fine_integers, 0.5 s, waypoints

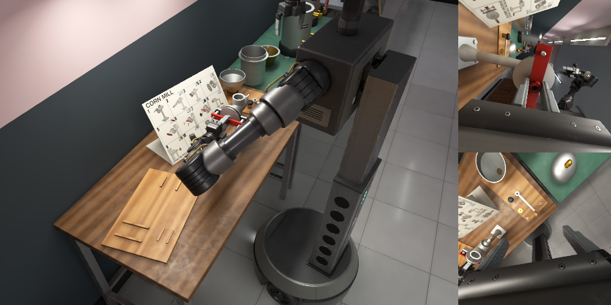R 400 -299 442, 0 0 -100, -42 -91 0, 110. L 408 162 221, 14 -99 0, -1 -1 100, 23. Base. Camera -285 1085 1155, 43 -58 -69, -81 -59 -1
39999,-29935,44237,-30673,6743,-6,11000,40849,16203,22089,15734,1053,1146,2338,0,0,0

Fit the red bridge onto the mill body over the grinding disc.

39985,-29962,44237,-30670,6742,-6,11000,40847,16055,22073,15724,1041,1132,4436,1,0,-2
